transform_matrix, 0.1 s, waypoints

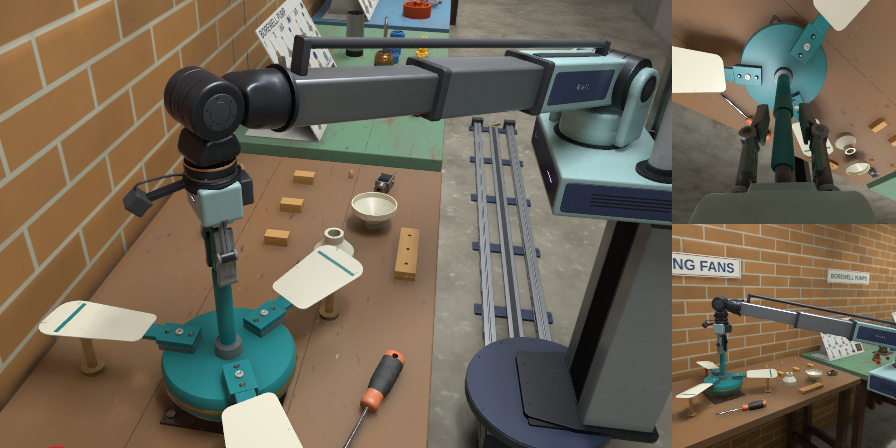R 682 687 1109, 0 0 -100, 58 -81 0, 37. Base. Camera 449 1321 1601, 11 -83 -54, -99 -14 2
matrix: 0.813 0.583 -0.002 0.682 0.583 -0.813 -0.003 0.687 -0.003 0.001 -1.000 1.109; gripper: 0.037
base: 0.000 0.000 0.000

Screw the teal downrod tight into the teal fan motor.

gripper: 0.000
